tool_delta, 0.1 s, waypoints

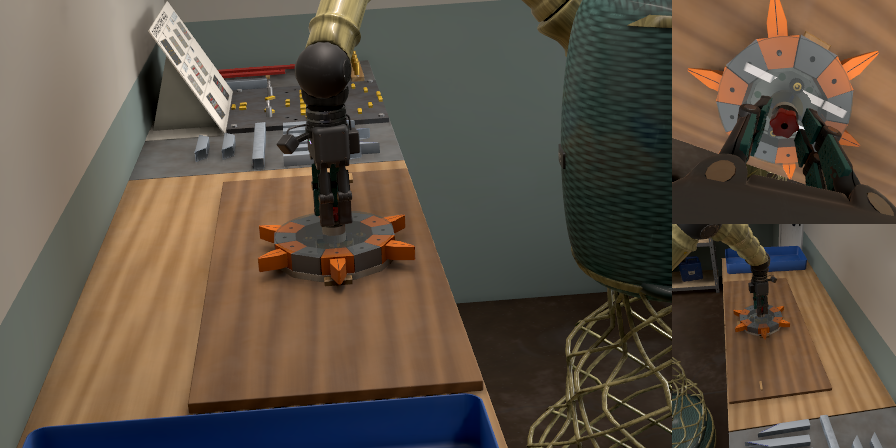R -43 602 1620, 0 100 -1, -20 1 98, 43. Camera 704, -2 36 93, 100 6 0

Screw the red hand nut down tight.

R500500500500499393500
